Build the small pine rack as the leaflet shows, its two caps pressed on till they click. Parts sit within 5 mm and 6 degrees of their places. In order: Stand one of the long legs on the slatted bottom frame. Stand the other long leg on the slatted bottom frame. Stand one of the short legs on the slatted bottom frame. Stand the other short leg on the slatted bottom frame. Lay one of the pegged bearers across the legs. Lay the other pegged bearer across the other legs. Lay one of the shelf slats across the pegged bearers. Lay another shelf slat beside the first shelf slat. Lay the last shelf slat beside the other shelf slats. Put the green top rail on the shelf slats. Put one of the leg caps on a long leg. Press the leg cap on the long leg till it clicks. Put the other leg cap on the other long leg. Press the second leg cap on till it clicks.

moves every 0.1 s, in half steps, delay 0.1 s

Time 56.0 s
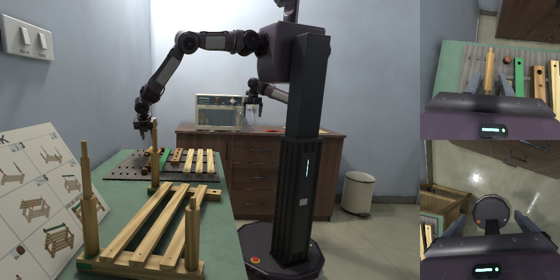C512 R569541645500600500593500538110e642517601 L417566564499585552600500502041e472447526

hold
hold
hold
hold
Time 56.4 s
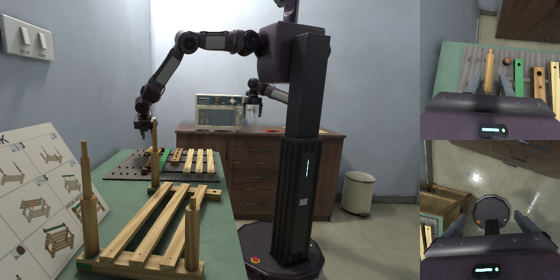C512 R569541646500600500593500538110e642517601 L417566566499585552600500502041e472447526

hold
L503506503
L503516508
L503532511
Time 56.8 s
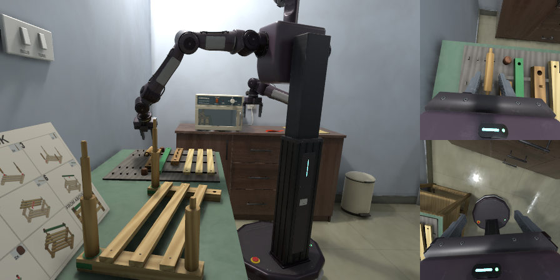C512 R569541646500600500593500538110e642517601 L417566565499585552600500502041e472448526

L500546514
L501554518
L503556520
L504548518
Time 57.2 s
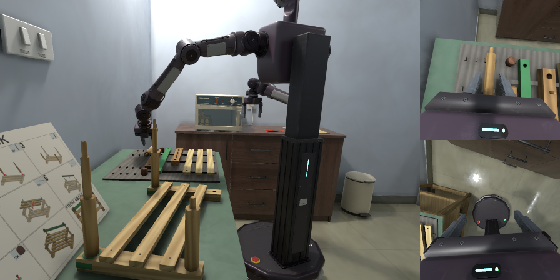C512 R569541646500600500593500538110e642517601 L417577569499585552600499502041e474460527

L503536517
L503524511
L504514507
L503506503
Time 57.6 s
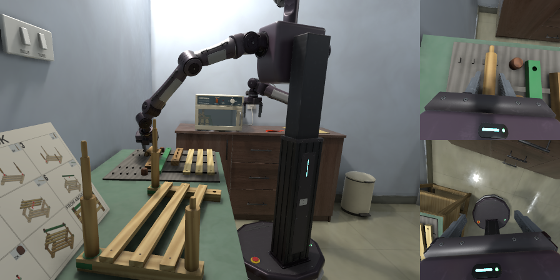C512 R569541646500600500593500538110e642517601 L417586573499585552600499502041e476470532

hold
hold
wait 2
L503496497
L504494496
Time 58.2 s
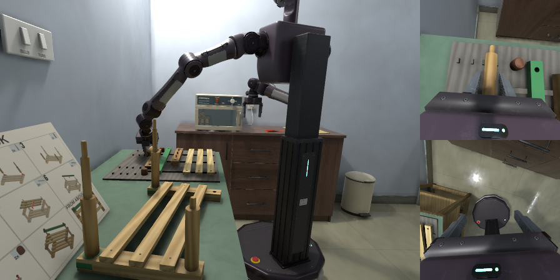C512 R569541646500600500593500538110e642517601 L417587573499585552600500502041e476472532

hold
L506496497
hold
hold
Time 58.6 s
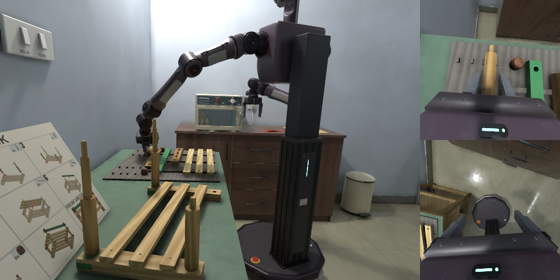C512 R569541646500600500593500538110e642517601 L417587573499585552600500502041e476471532

L503498497500500500460
hold
hold
L503496500
hold
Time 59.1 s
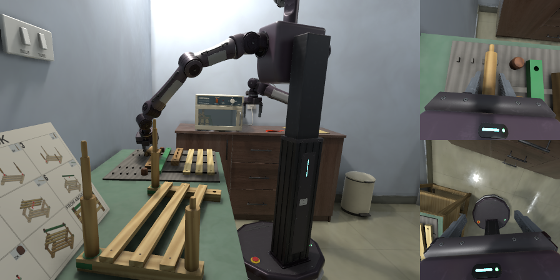C512 R569541646500600500593500538110e642517601 L417587572499585552600500502038e476471532

hold
L506496500
L506490500
L506484500
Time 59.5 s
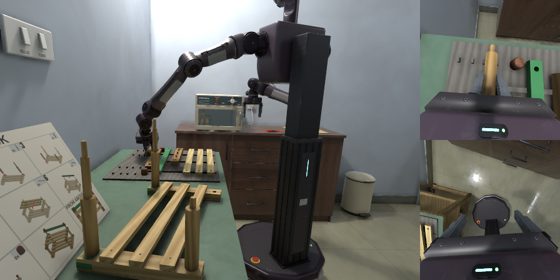C512 R569541646500600500593500538110e642517601 L417586573499585552600500502027e476471532

L503474497
L503462497
L507452490499500501500
L513444479494502503500
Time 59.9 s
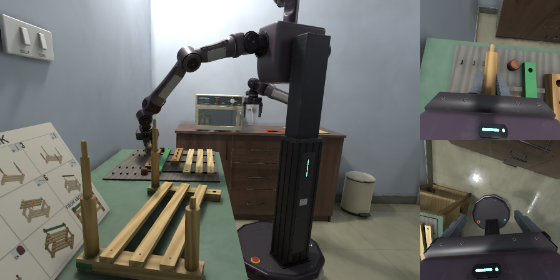C512 R569541646500600500593500538110e642517601 L417581572499585552600500502027e475465529

L524440465489504503500
L535440450484506504500
L549442434477508506500
L557444418473508507500
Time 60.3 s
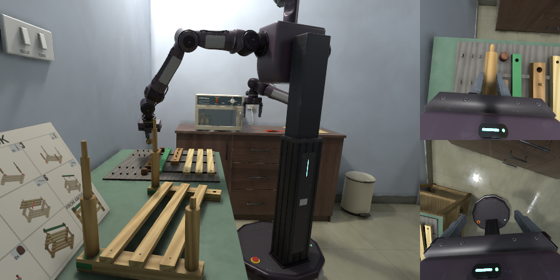C512 R569541646500600500593500538110e642517601 L423568563497590543600503499027e472445527

L561446408470508507500
L565452404470510507500
L565456401469510508500
L566460400469510508500
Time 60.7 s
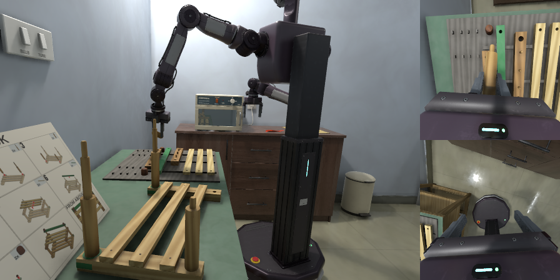C512 R569541646500600500593500538110e642517601 L436557543494597522599509491027e473422533

L568466398467510507500
L568470395467510507500
L568474395469510508500
L568478395469510508500
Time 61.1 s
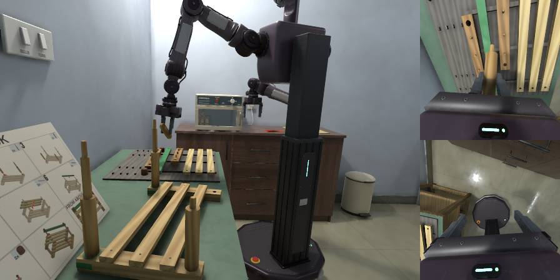C512 R569541646500600500593500538110e642517601 L451550521488599498597511481027e476410540

L568484395467510510500
L569488394466510508500
L569492394467510507500
L569494394469508508500
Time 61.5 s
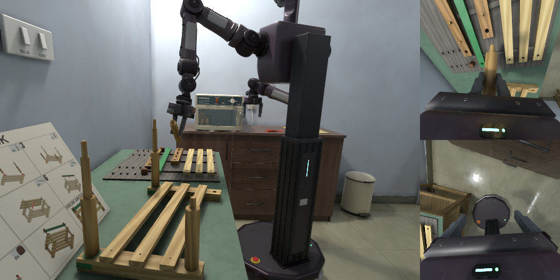C512 R569541646500600500593500538110e642517601 L463547501481596478595512472027e475410543

L569498394467508510500
L571502395467510510500
L571506395467510510500
L568510395466510511500
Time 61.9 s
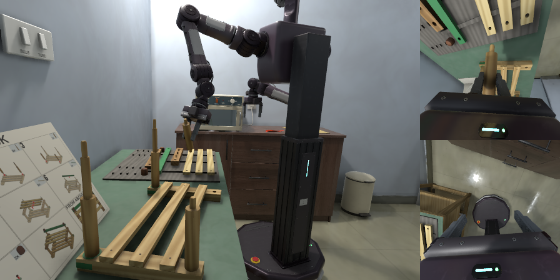C512 R569541646500600500593500538110e642517601 L480548475472585455592510461027e472421538

L566514397465510510500
L566516400466510508500
L564520405467510510500
L561524411470510510500
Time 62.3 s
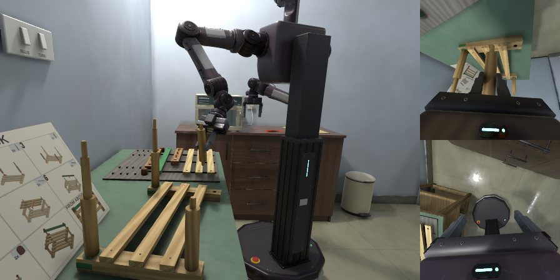C512 R569541646500600500593500538110e641517601 L493551455463571440588506453027e473441525

L552530428475508508500
L540534443479504507500
L524536465486502506500
L513534482492502503500
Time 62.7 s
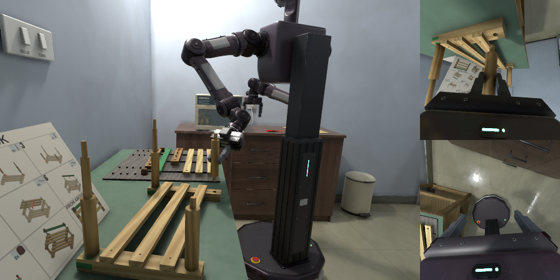C512 R569541646500600500593500538110e641517601 L504558437455554429584501446027e480460514

L506528492
L503520497
L501510501
hold
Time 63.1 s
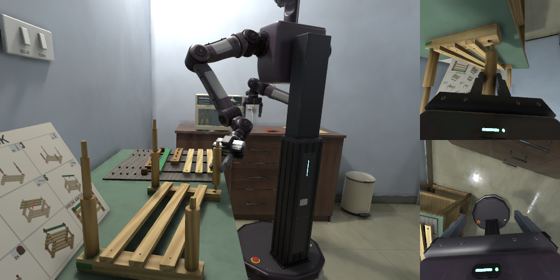C512 R569541646500600500593500538110e641517601 L505564436454552428584500446027e485467511

hold
L501500499
hold
L501502501
L500504503
L497506503
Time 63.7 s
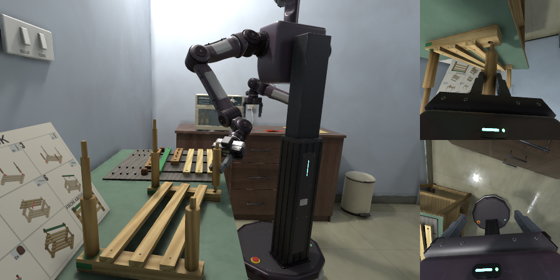C512 R569541646500600500593500538110e641517601 L505564436454552428584500446027e485467511

L497508503
L500512503
L501514501
L501518499
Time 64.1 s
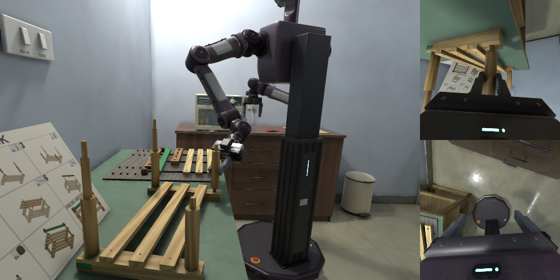C512 R569541646500600500593500538110e641517601 L504566437454552428584500446027e485468511

L501522499
L501520499
L501514499
L503506497
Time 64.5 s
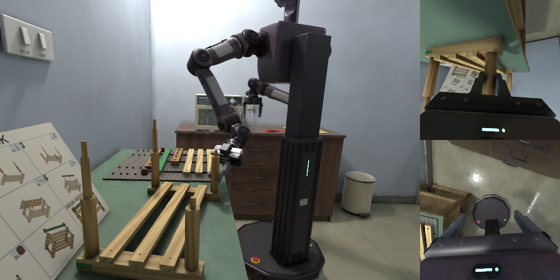C512 R569541646500600500593500538110e641517601 L504571437454552428584500446027e487471510

hold
L503506497
hold
L501500499500500500500
hold
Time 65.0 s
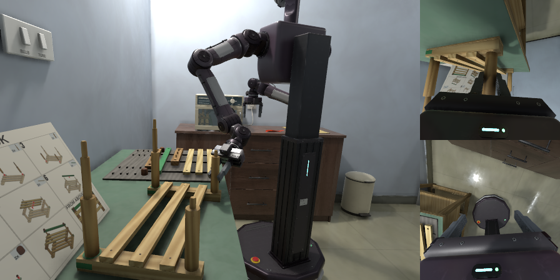C512 R569541646500600500593500538110e641517601 L504571437453552428584500446027e488472510

hold
hold
L503498500
hold
hold
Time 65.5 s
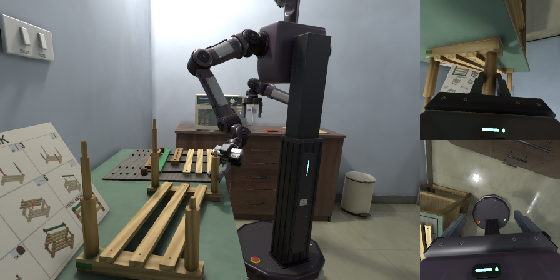C512 R569541646500600500593500538110e641517601 L504571437454552428584500446027e488471510

hold
L503498500500500500519
hold
L501500499
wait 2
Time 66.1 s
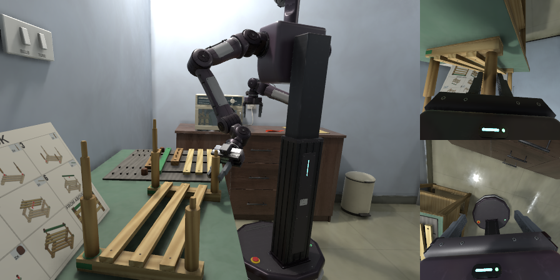C512 R569541646500600500593500538110e641517601 L504571437454552428584500446032e488471510

hold
hold
L504498501
L507498507
L511492514501500501500
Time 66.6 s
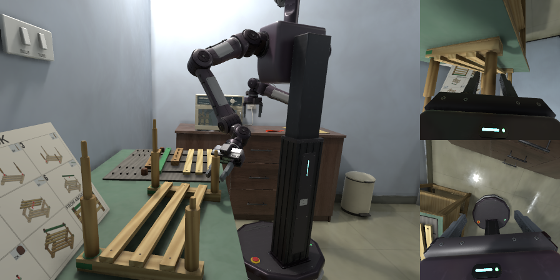C512 R569541646500600500593500538110e641517601 L504571437454552428584500446046e488471510

L516482521
L518474527
L518470535501498499500
L514472545504496499500
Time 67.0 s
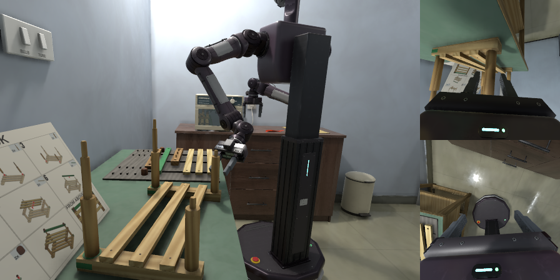C512 R569541646500600500593500538110e641517601 L507567441454552429584501446046e486469511

L504476558510496499500
L489482574517492497500
L473486586523488494500
L459490598528486492500
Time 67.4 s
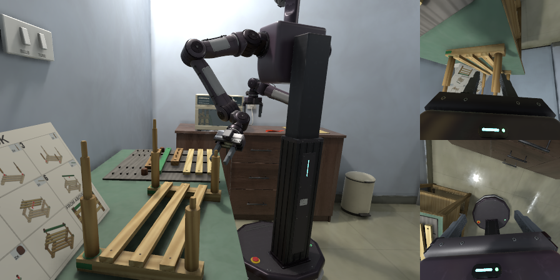C512 R569541646500600500593500538110e641517601 L507562457459561432587504451046e480461515

L449492605534484492500
L441496607534484492500
L435498607534484492500
L428498603535482490500
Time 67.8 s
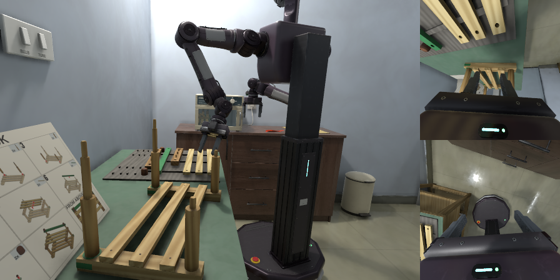C512 R569541646500600500593500538110e641517601 L497560477469576442592508461046e472441526

L422498598535482490500
L417500595537484492500
L414500589535484493500
L410500585534482492500
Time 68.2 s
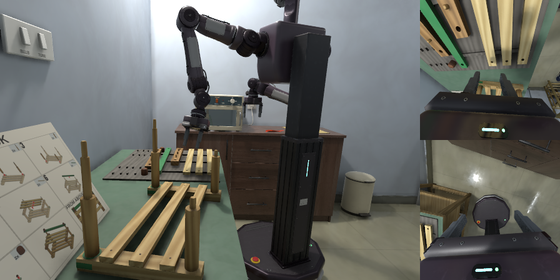C512 R569541646500600500593500538110e642517601 L479560499481590461597509476046e472423535

L405502581535482490500
L401504576535484490500
L398506568535484490500
L402508561534484492500
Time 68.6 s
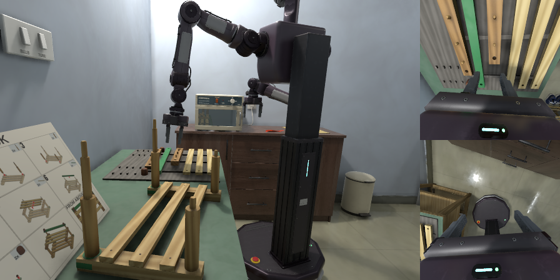C512 R569541646500600500593500538110e642517601 L455561519493599488600506493046e474417536

L410506551530486493500
L425504541525488494500
L442504530520490497500
L466502517513494499500
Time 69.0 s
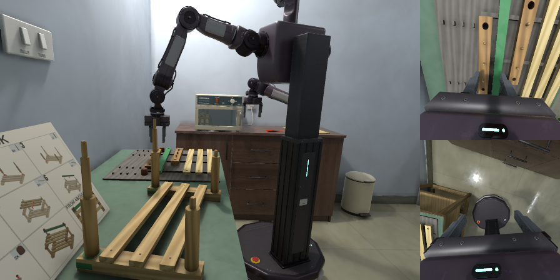C512 R569541646500600500593500538110e642517601 L437563529499600506600501503046e473424532

L489500506
L500498500
hold
hold
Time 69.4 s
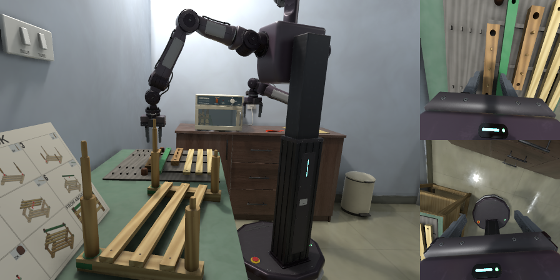C512 R569541646500600500593500538110e642517601 L433563531499599512600500506046e472427530

L503504500
L501512504
L500530511
L497546520
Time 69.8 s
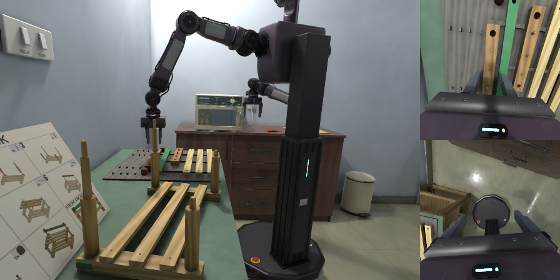C512 R569541646500600500593500538110e642517601 L432565532499599512600500506046e472428530

L497558525
L496560527
L500556523500502500500
L501546518
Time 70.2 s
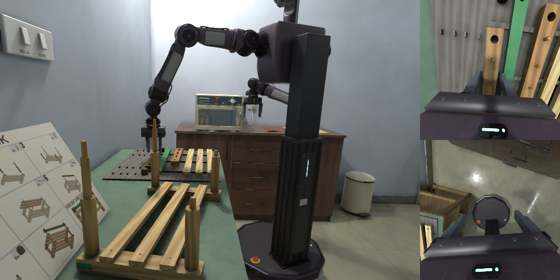C512 R569541646500600500593500538110e642517601 L431579538499599512600500506046e472441527

L503532514
L501520510
L501512504
hold
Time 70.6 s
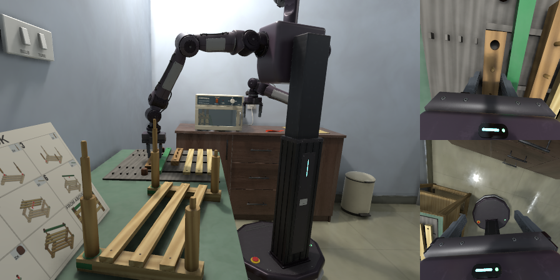C512 R569541646500600500593500538110e642517601 L431586540500599512600500505046e473450526

hold
L503496500500500500460
L503496500500500500460
L503498500500500500460
hold
L503498500501500501490
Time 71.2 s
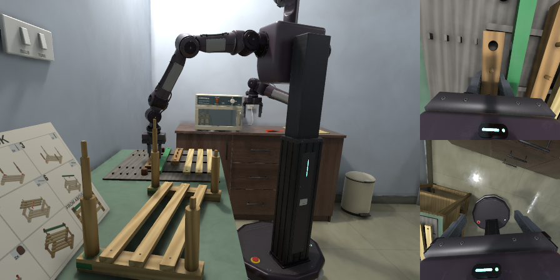C512 R569541646500600500593500538110e642517601 L431586541500599512600500505036e473451526

L503494500501500501490
L504488499500500500490
L503478497
L503466497
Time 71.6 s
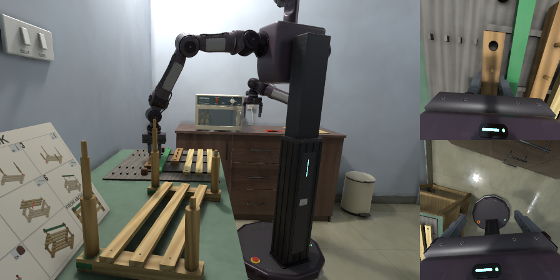C512 R569541646500600500593500538110e642517601 L431586541499599512600500505035e473450526

L506456492500496500500
L508448483500492500500
L511442469500486500500
L514438452500478500500
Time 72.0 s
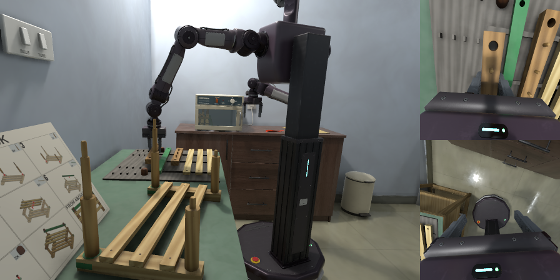C512 R569541646500600500593500538110e642517601 L432577539499599512600500508035e472440528

L518434436500472500500
L523432421500466500500
L524428411500464500500
L524424408500464500500
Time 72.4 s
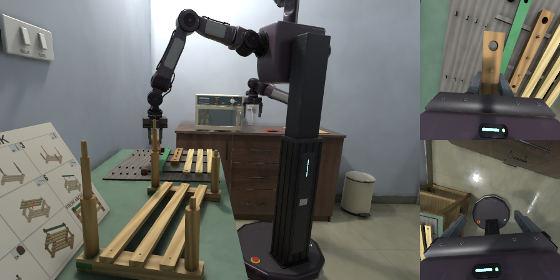C512 R569541646500600500593500538110e642517601 L435563526496599511596500529035e473425531

L525424407500464500500
L525424407500466500500
L525424407500466500500
L525424407501466499500
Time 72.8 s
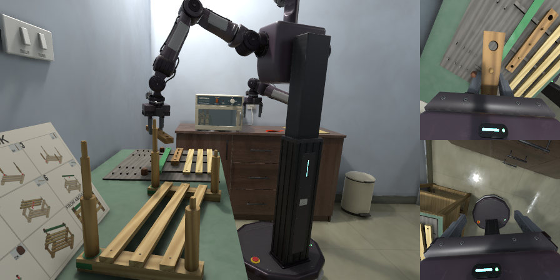C512 R569541646500600500593500538110e642517601 L440546505493599510584501554035e476414531

L527426405501466499500
L527428405500466500500e523478472
L527432402500466500500
L528436398500464500500
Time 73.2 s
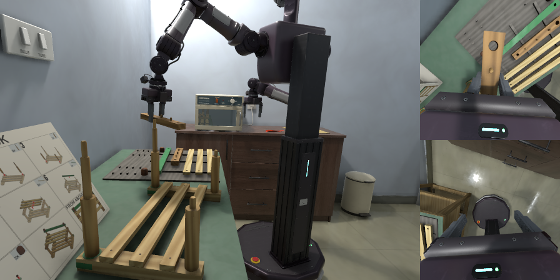C512 R569541646500600500593500538110e642517601 L445530485491599508567500574035e481408527

L528444395500460500500
L528452393499458501500
L530466397497460500500e542500438
L525478407499462499500e555498431
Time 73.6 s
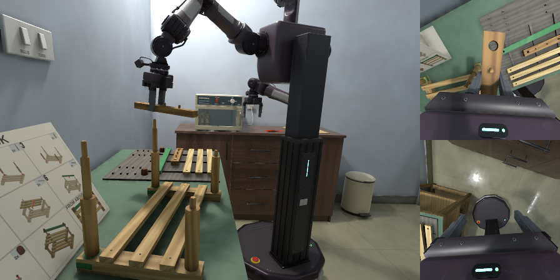C512 R569541646500600500593500538110e641517601 L451518462489599506542500591035e487406517

L523490421500466500500e558500434
L520498438499472501500e551504446
L513502462497482500500e531506469
L506498486499492499500
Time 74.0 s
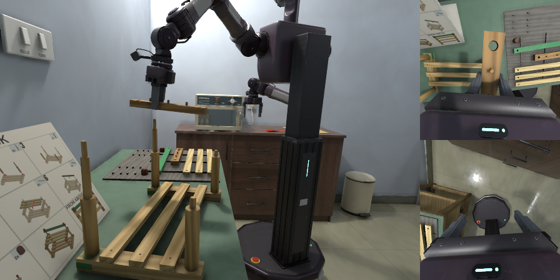C512 R569541646500600500593500538110e641517601 L456516444488599503517499598035e499406503

hold
hold
hold
hold
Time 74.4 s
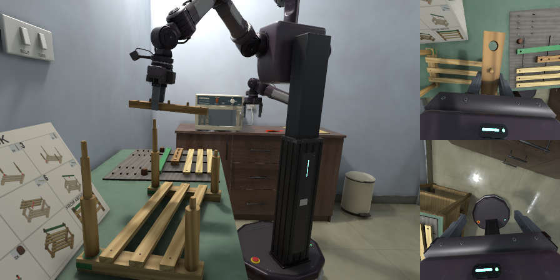C512 R569541646500600500593500538110e641517601 L456516443488599502514500599035e501407502

B499500500
B494502500
B485506500
L501500496 B475510500
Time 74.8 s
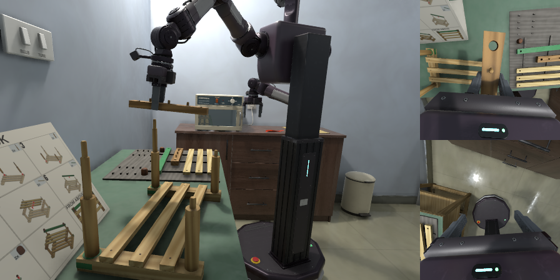C512 R569541646500600500593500538110e642517600 L456516443488599502514500599035e501407501

B466514500
B457517500
B450519499
B445521499
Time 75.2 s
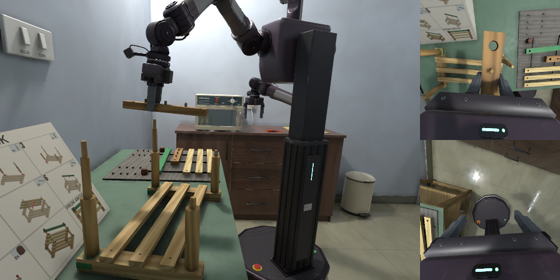C512 R569541630500600500593500538110e642517585 L456516427488599502514500599035e501407485

B441523500
B439524500
B439524499
B440524499
